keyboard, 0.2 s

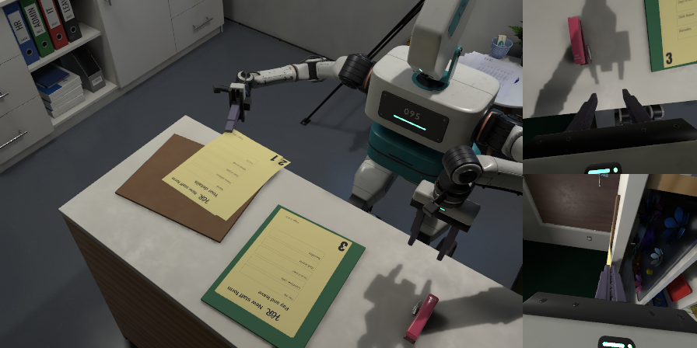R -117 1025 1154, -16 0 -99, 1 100 0, 2. L 372 948 654, -5 100 -6, -81 0 59, 60. Base. Camera 1026, -1 73 69, 100 1 0

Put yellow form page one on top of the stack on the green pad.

R> x2
